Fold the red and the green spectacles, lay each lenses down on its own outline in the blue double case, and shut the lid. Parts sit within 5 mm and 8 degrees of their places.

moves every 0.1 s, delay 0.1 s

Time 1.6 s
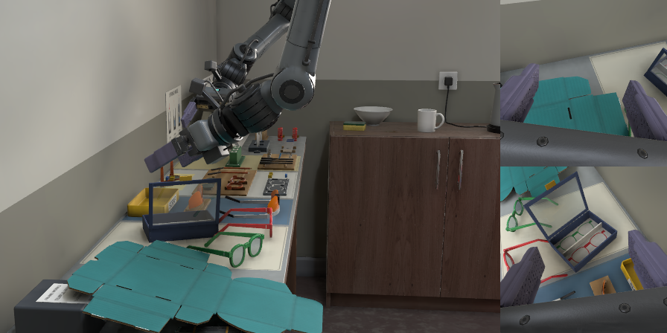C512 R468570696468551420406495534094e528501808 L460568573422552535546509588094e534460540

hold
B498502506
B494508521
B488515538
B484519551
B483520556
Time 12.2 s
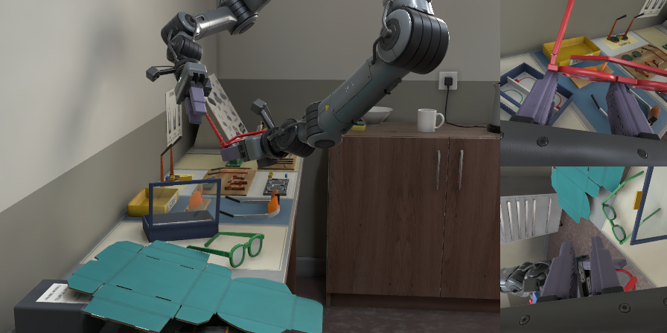C512 R470558644521562424461576552019e489501762 L490578652437528573574492567055e569511554

R533501531
R539502527
R536505518
R534509510
R531512505
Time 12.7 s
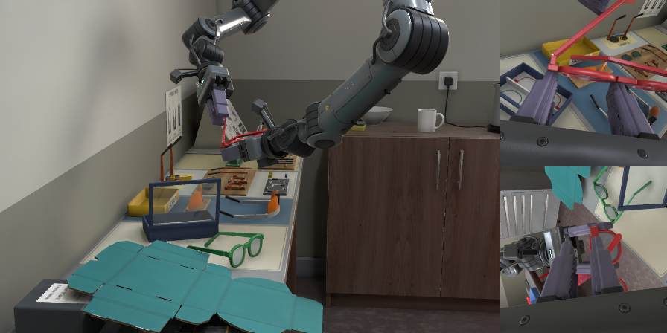C512 R484560656520562424461576552019e499501776 L490579653437528573574492567055e569511554

R525512501
R517509500
R510505499
R505504500
R499505503
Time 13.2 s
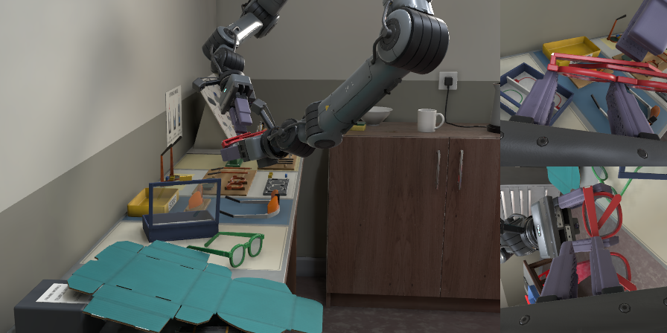C512 R496565658520562424461576552019e505503779 L490579653437528573574492567055e569511554

R496508506
R497508504
R501506500
R503505497
R503505497500500500488
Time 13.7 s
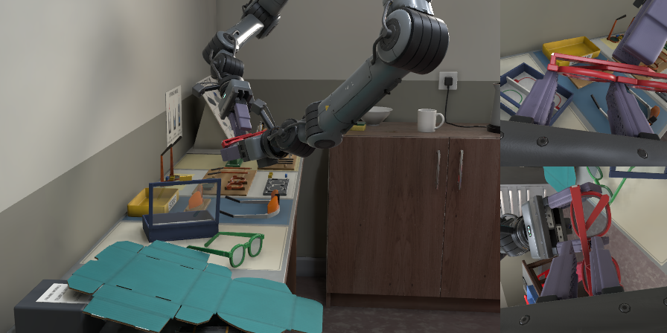C512 R495569659520562424461576552019e505504779 L490579653437528573574492567055e569511554

R502503497
hold
R501500500
hold
hold
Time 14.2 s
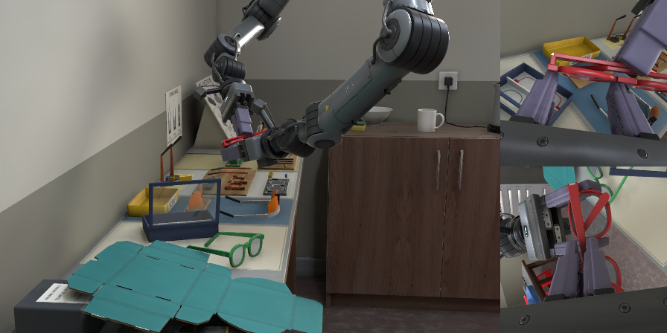C512 R496570658520562424461576552007e506505779 L490578653438528573574492567055e569511554

R500500500
R500500500500500500497
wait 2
L500500500500500500510
L500500500500500500507
hold
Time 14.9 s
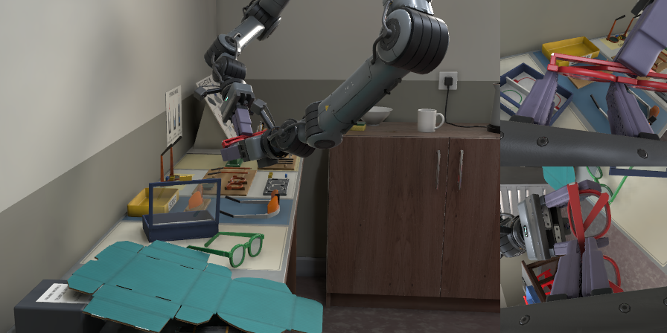C512 R497570658520562424461576552007e506505779 L490578653438528573574492567055e569511554

hold
hold
hold
R495499503501500501500 L505506495
R486497508502501502500 L514517485
R477503509506504504500 L518523473498498498500
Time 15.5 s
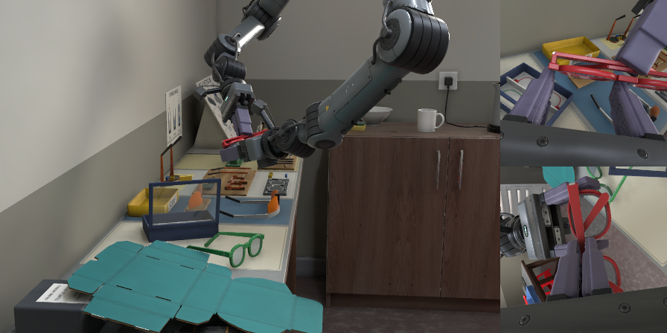C512 R496570659520563425461576552007e506504779 L491579652438528573574492567062e569511554

R472517506510507507500 L515523464494496494500
R469527502512508509500 L510520456491495491500
R469530502513508509500 L507518451490495490500
R468530503514508509500 L507517449489494490500
R468530503514508509500 L508517449488494489500
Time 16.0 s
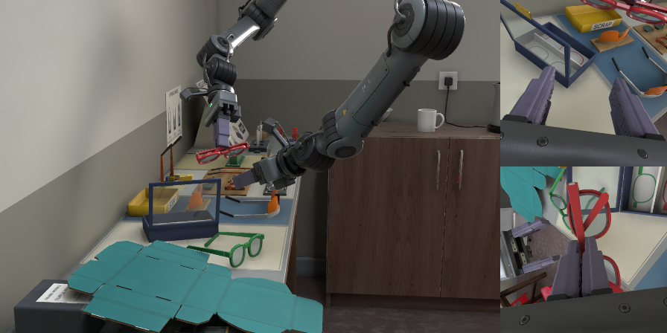C512 R481580662503577436459559569007e502505775 L498591631437543565568491572062e574504547

R469529503514508510500 L508517449488494489500
R469529504514508510500 L506516449488494489500
R469528504514509509500 L506517451489494489500
R470528504514509509500 L506519454489494489500
R474531501514508510500 L502526465488494489500
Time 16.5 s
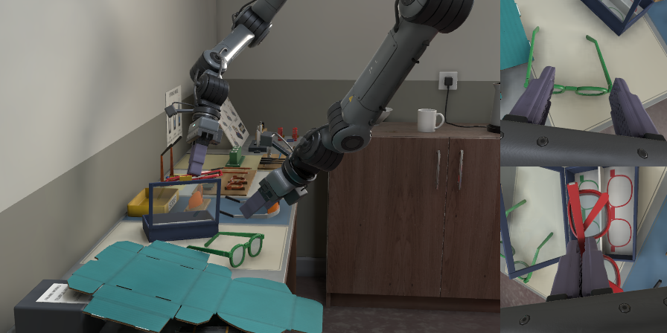C512 R463596663480589459463532587007e499510762 L502600604443568545558495581062e574493539

R483536496514508510500 L495537483488493489500
R492529494510507507500 L493533498491495491500
R498513497505503504500 L496516502
hold
hold
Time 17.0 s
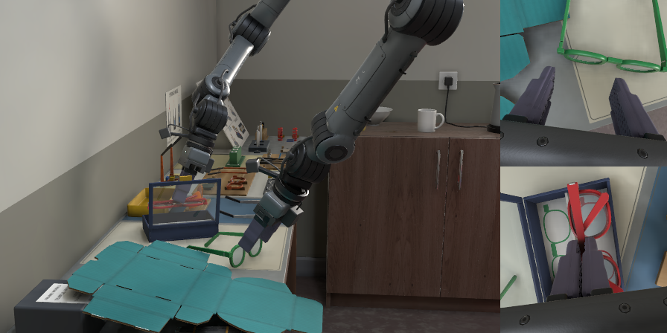C512 R455610662463591481471509595007e498514746 L501614594452583528550500587062e571498542

hold
L500500500
R500502499 L500502500
R500511498 L499512501499500499500
R501520497 L498521503
R501522499500501500500 L495523505
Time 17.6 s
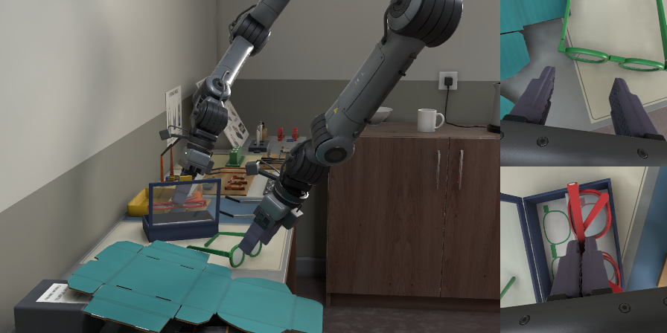C512 R455612661463591481471509595007e498515745 L501617594452584527550500587062e570500543

R501520500 L492520505
R500516501 L489513506
R499513501 L489507507
R500509500 L491503505
R501506500500500500506 L494500503500500499490
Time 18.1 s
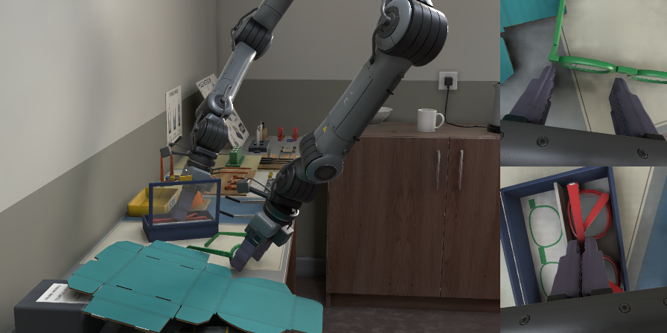C512 R455622661463591481472509596007e500517739 L496626598452584527550500587062e567507550

R500503501 L496500502
R500502501 L498500502
R500502501
hold
hold
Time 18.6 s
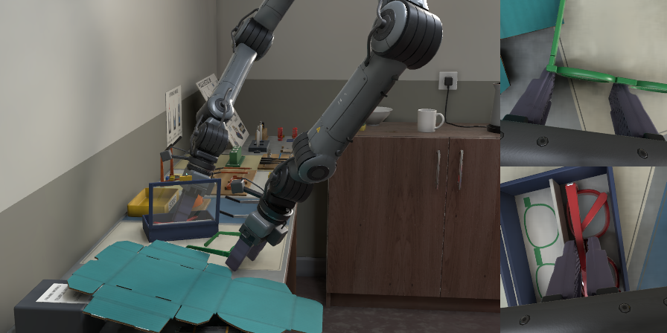C512 R455624662463591481472509596012e500517738 L494626599453584527550500587055e565508551

L500500500500500500494
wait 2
R500489501 L506488499502501502500
R500476503500500500506 L512477501504502505500
R501465506499499499500 L515473508507503507500
R505460509497498497500 L515472519509504508500
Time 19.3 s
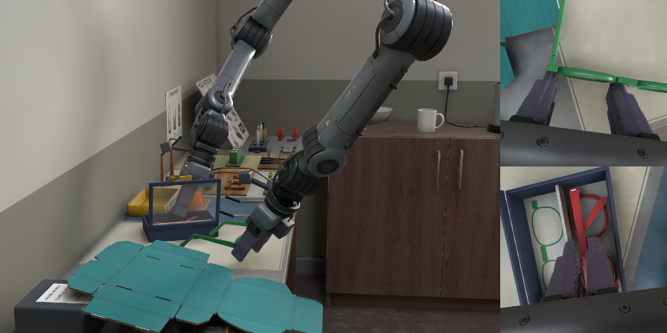C512 R456617662463591481472509596013e499516742 L498619599450581531552499586055e568505547

R514459512494496494500 L515472525509505509500
R524461513492493491500 L515472526509505509500
R530463514490491489500 L512473527510505509500
R530463514489491489500 L507474528510505509500
R531463514489491489500 L498476531509504509500
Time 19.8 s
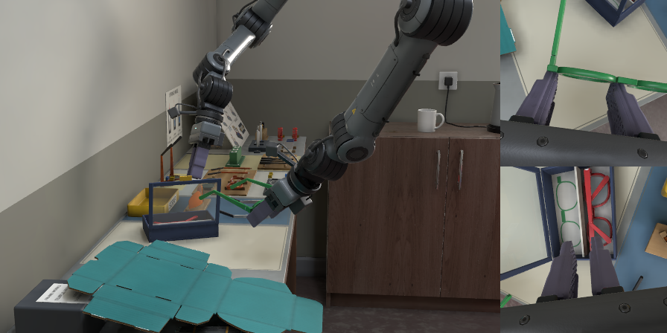C512 R466595669479591465464526589018e499510763 L505604613442565549560494580055e575499543

R532463514489491488500 L492478533507504508500
R532463514489491488500 L487479535507504507500
R531462514489491488500 L485479534507504506500
R531461514489491488500 L485479534507504506500
R531461515489491488500 L485479534507503507500
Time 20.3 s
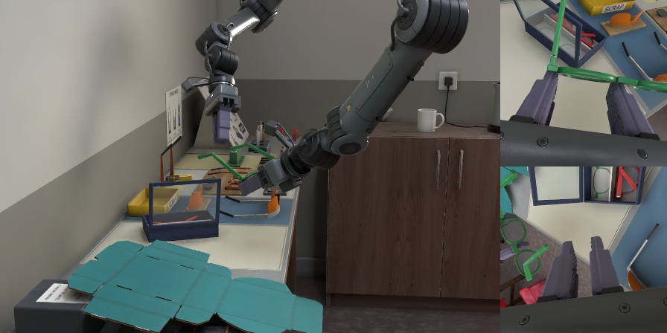C512 R481577676502585447458549577018e503500782 L500593629438550561566492575055e574502546

R531461515489491488500 L485479534508503507500
R532461515489491488500 L485479534508504507500
R532460515489491488500 L485479533507504507500
R529463514490491489500 L487481531506504506500
R518477509494494493500 L492488519504502504500
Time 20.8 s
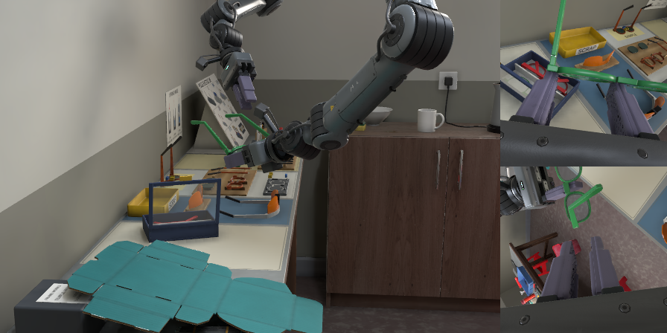C512 R500553685531568434460573556018e508488796 L491580650437531571573491568055e570509552

R506492502 L497496506
hold
L500500499
hold
hold
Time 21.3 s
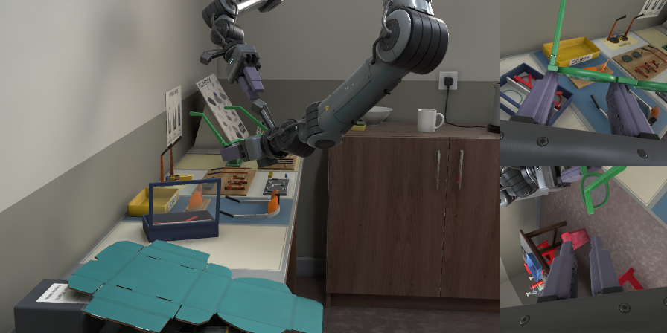C512 R503549687536565433461576552018e510485798 L490578653437528573574492567055e569511554

R507514485
R513526470501501501500
R505524465
R491516469
R484512473
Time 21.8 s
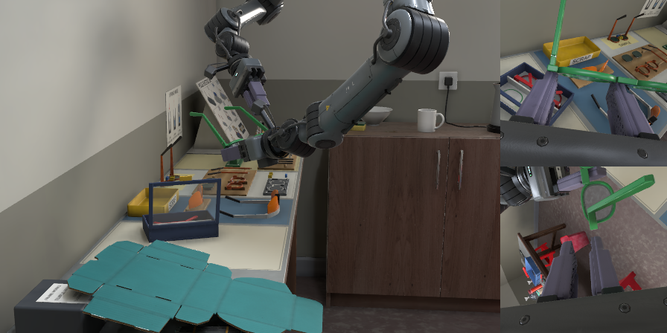C512 R505558675535565433461576553018e508494791 L490579652437528573574492567055e569511554

R487511475
R495513477
R501514481
R503511487
R501504494
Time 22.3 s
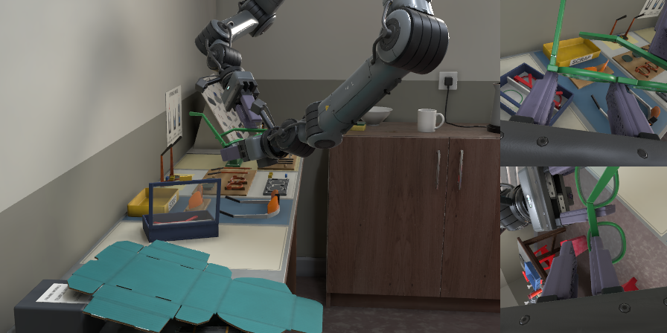C512 R502565663535565433461575553018e502502778 L490578653437528573574492567055e569511554

R493489502
R484476505
R479477499
R477485490
R479489485
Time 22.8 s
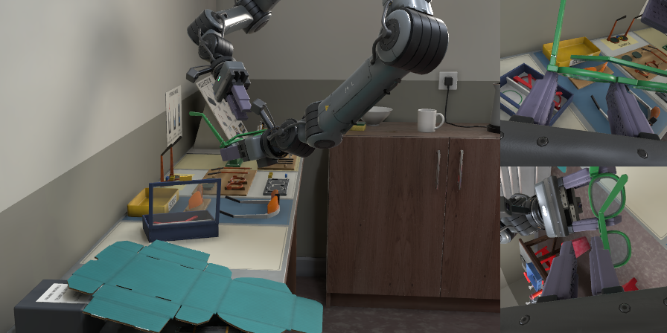C512 R495557662535565433461575553018e499500777 L490578653437528573574492567055e569511554

R478489484
R470492480
R462497474
R460505470
R464512474
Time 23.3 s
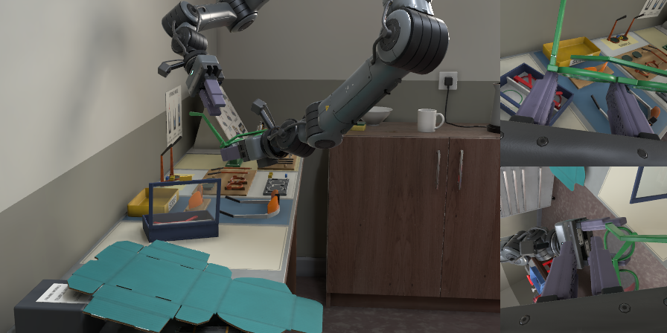C512 R479554650535565433461575553018e489499764 L490578653437528573574492567055e569511554

R477514489
R493513507
R513507521
R529501528
R536501524
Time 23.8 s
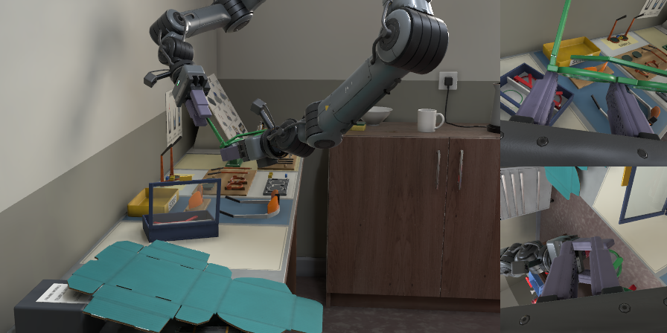C512 R475559651535565433461575553018e486499758 L490578653437528573574492567055e569511554

R536506517
R534510508
R531513504
R524512501
R517509500
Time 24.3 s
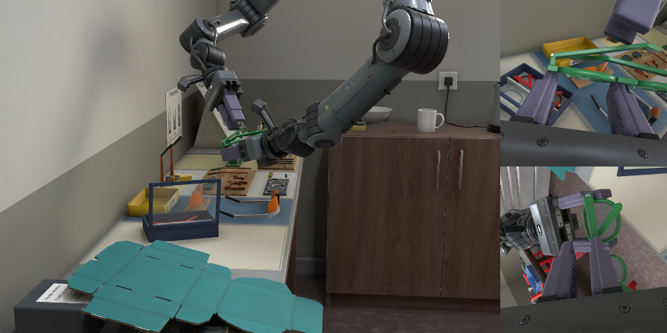C512 R493564657535565433461575553018e496502771 L490578653437528573574492567055e569511554

R510506500
R505504500
R499505503
R496508506
R497508504
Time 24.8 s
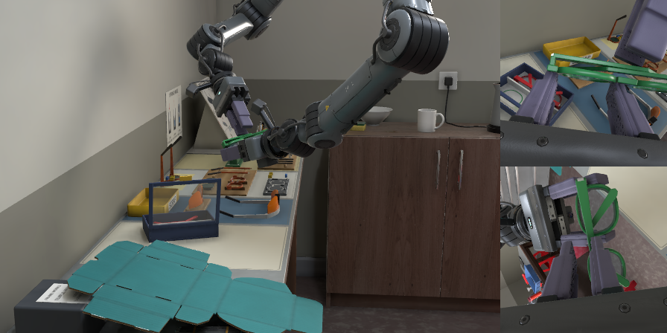C512 R496567658535565433461575553018e499504772 L490578653437528573574492567055e569511554

R501506500
R503505497
R503504496500500500488
R502503497
hold
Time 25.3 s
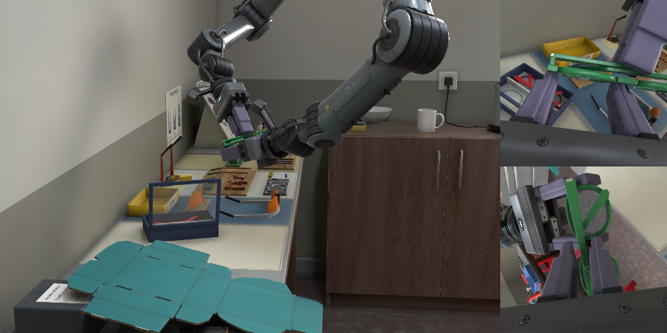C512 R497570658535565433461575553018e499505771 L490578653437528573574492567055e569511554

hold
R500500500
hold
R500500500500500500497
hold
hold
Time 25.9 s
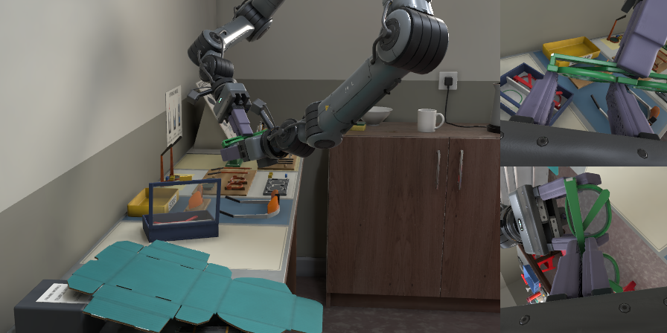C512 R497571658535565433461575553007e499505771 L490578653437528573574491567055e569511554

L500500500500500500510
L500500500500500500507
hold
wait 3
R496499502501500501500 L505505495
R488496506502501501500 L513515487
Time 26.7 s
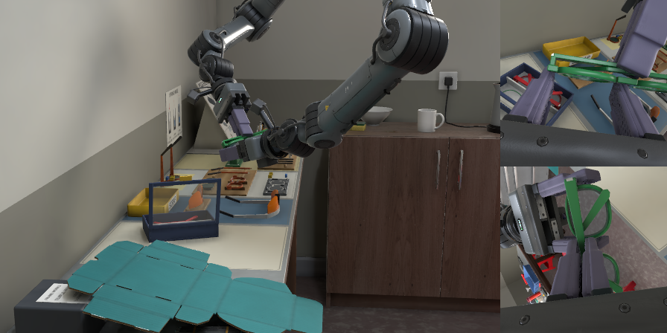C512 R497571658535565433461575553007e499505771 L490578653437528573574491567062e569511554

R480502505504503503500 L513519481498500499460
R475517499508506506500 L504515479494501496460
R472527493511508508500 L493508477491502494460
R470530490511508508500 L484502475488502493467
R470530491511508508500 L481500475487502492500
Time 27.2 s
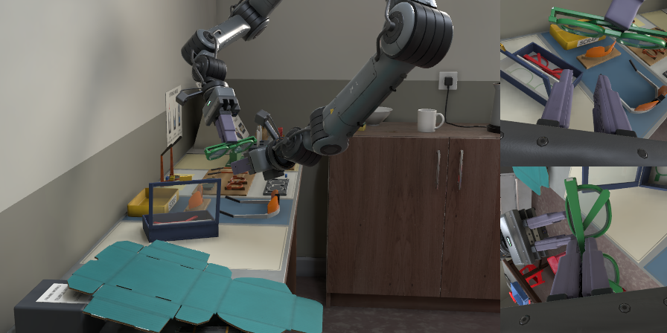C512 R486577658524575439460565564007e496505767 L493586643440537571574493566019e569507550

R471530493512509509500 L481499476487503491500
R472530493512509509500 L481499475487503491500
R472530493512509509500 L481498475487502492500
R471529492512508509500 L481498475487502492500
R471530493512508508500 L481499475486502491500
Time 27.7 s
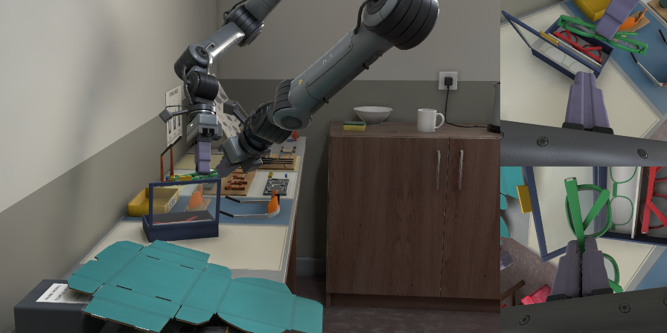C512 R470593653502589454463543582007e493509753 L482585629451562561576497564000e560499542

R476532491511509508500 L480498475486503491500
R486535488511509509500 L481498475487503491500
R495529490509506507500 L486499480490502493500
R499513495 L494499490
R500503500501501501500
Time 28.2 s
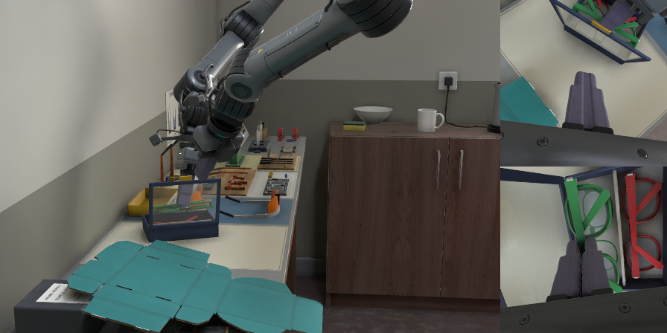C512 R460610648483595474471521594007e493512733 L473584616464581546579500561000e549494540

hold
R501500499
hold
hold
L500501502
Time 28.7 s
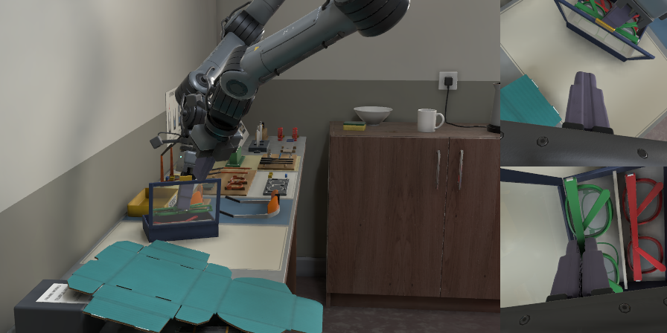C512 R460611648482595475472519594007e493512732 L472584616465582546579500561000e549494540

hold
hold
hold
R500510499
R500521499500501500500
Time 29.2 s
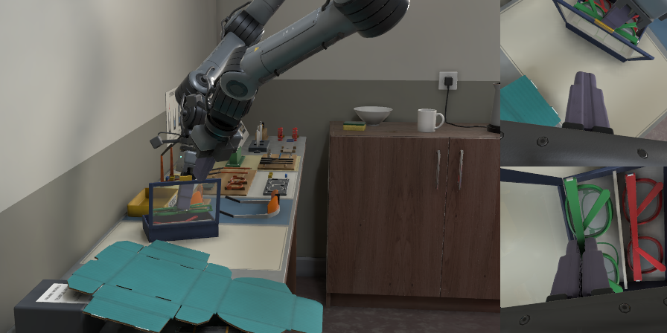C512 R459612648482595475472519594007e493512732 L472584616465582546579500561000e549494541

R501523498
R500519499
R500515500
R500512501
R500508500
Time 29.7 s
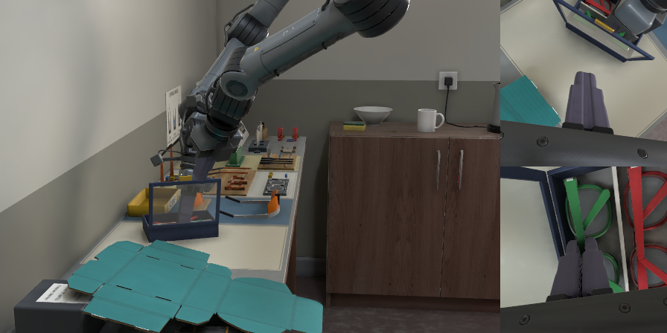C512 R460622647482595475473519594007e496514725 L472584616465582546579500561000e549494541

R500506500500500500506
R500505501
hold
hold
R500504501
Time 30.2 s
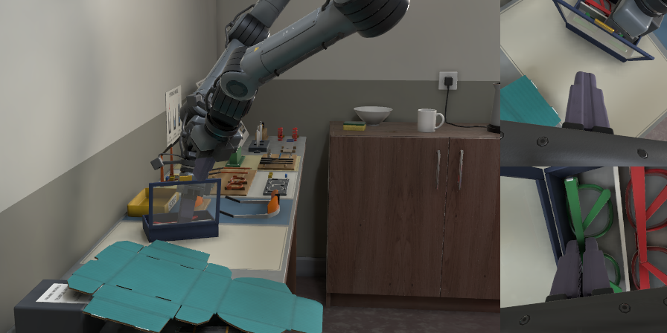C512 R459624648482595475473519594012e497515723 L472584616465582546579500561000e549494541

hold
hold
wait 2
R500491499 L497506506
R500481501 L493512512
R498472505 L491513517
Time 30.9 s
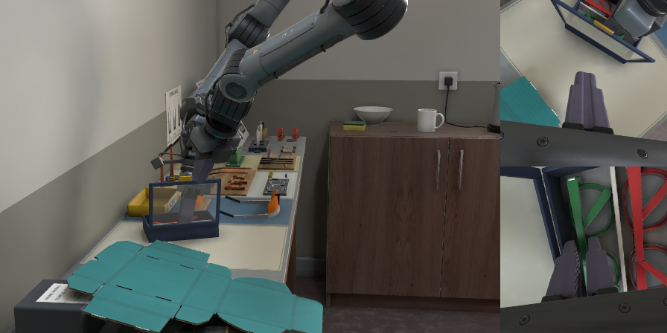C512 R460622647482595475472519594013e496515724 L472586617465582546579500561000e548495541

R499468508 L491513515
R504467514 L492514514
R509469520 L492514515
R513472526 L492514516
R514476526 L493513514
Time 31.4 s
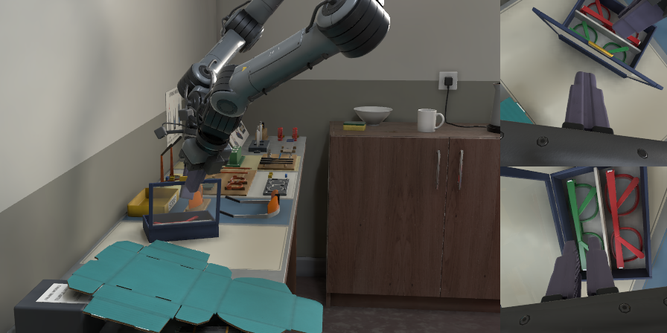C512 R461607654482595475473520594013e493512740 L467593625465582546579500561000e543503549

R510486517 L496508508
R504495505 L499502503
hold
hold
hold
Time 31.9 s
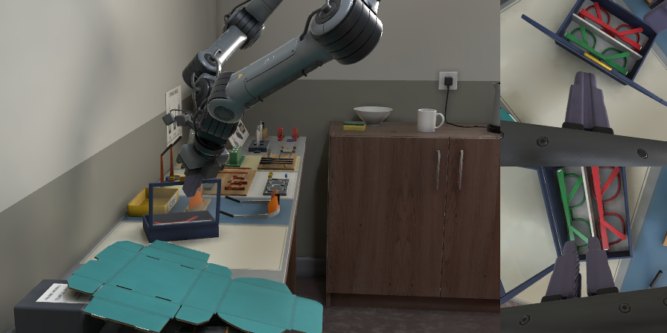C512 R465600661482595475473520594013e493510750 L465597629465582546579500561000e541506553

hold
R510496517500500500540 L497497507
R520491536500500500540 L495494517e495507509
R525490546501500500540 L493493529
R525489543500500500540 L492495533
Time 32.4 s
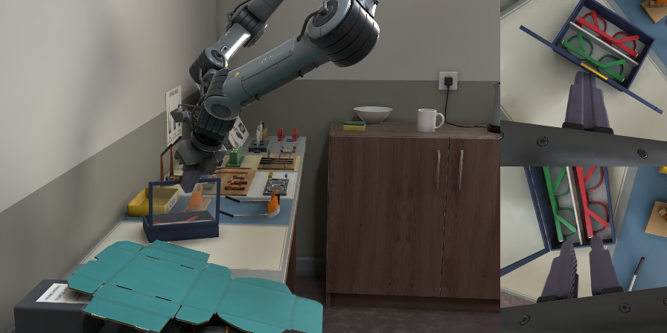C512 R471597671482595475473519594025e495509759 L464595634465582546579500561000e540507554

R524489540500500500540 L489498535
R524489542500499500540 L489504539
R525489542500499500532 L489511540
R522490539 L490518538
R513494523 L491524533
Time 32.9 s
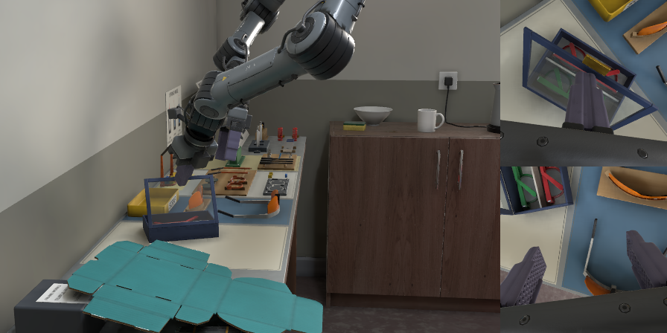C512 R484591694482595475472519594093e505500783 L457597654465582546579500561000e531514567

R505498508 L492527528
L493527520
L496526515
L498523510
L499520506
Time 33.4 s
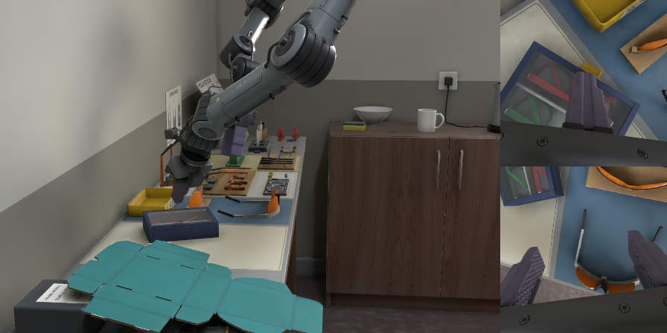C512 R486590698482595475472519594093e508497788 L454612667465582546579500561000e525519585

L498515503
L499511502
L500509501
L500509501
L500508500
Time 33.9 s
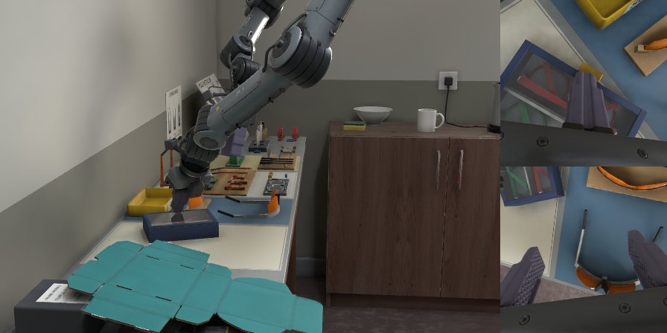C512 R486590698482595475472519594093e508497788 L453617668465581546579500561000e524520591

R500500501
L500508500499500500500
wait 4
R499500502
hold
R500499502
hold
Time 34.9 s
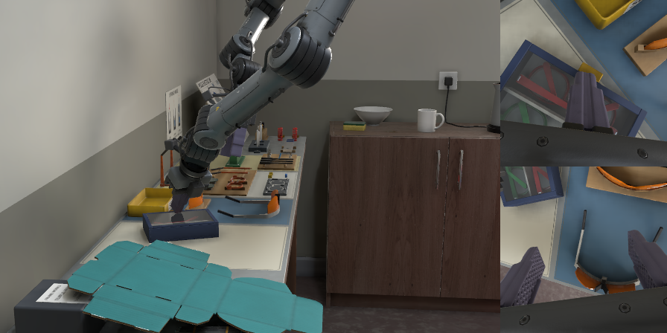C512 R486590698482595475472519594093e508497788 L453617668465582546579500561000e524520591

hold
L501489498500500500540e504500492
L503469496500500500540e507497477
R500500499 L506455492500500500540e508493467
L509455487500500500540e509491465
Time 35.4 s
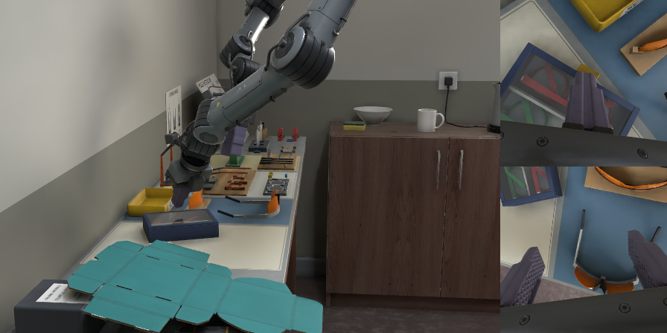C512 R486590698482595475472519594093e508497789 L454611668465582546579500561000e525520586

L510456486500500500540e509489467
L510459487500500500540e507489472
L506474492500500500540e504493483
L503491497500500500540e501498495
L500499501500500500539
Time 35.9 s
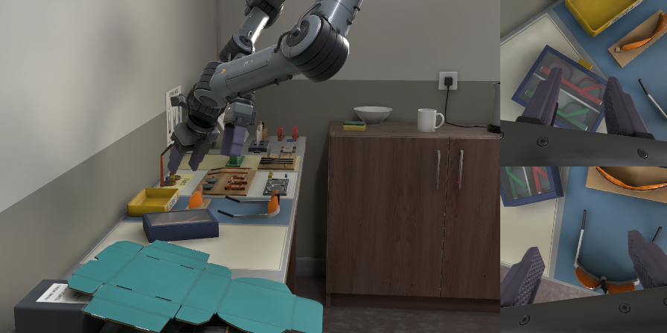C512 R486590698482595475472519594093e508497789 L459590661465582545579500561055e530515571

hold
hold
hold
hold
hold
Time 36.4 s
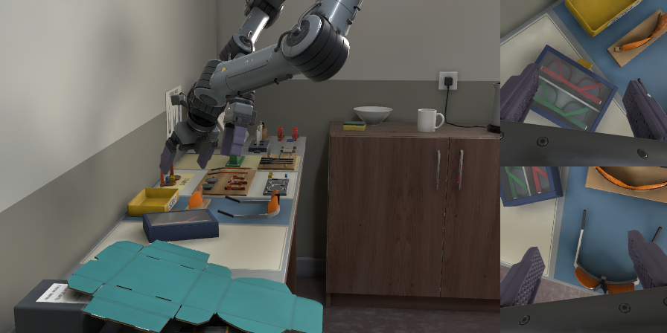C512 R486590698482595475472519594093e508497788 L459590662465582545579500561094e530515571

hold
hold
hold
hold
hold
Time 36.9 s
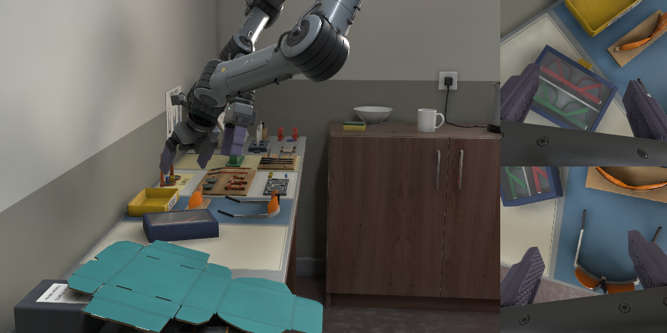C512 R486590698482595475472519594093e508497788 L459590662465582545579500561094e530515571

done
